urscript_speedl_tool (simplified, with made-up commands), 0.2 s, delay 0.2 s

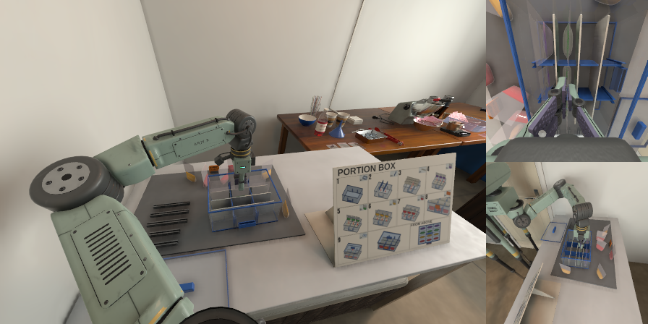R -8 434 433, 0 100 0, 18 0 -98, 1. Base. Camera 542, 0 60 80, 100 0 0

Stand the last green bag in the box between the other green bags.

speedl(in_tool([0.000, 0.000, 0.002, 0.00, 0.00, 0.00]), a=5)
rq_move(246)
set_base([0.000, 0.000, 0.00])
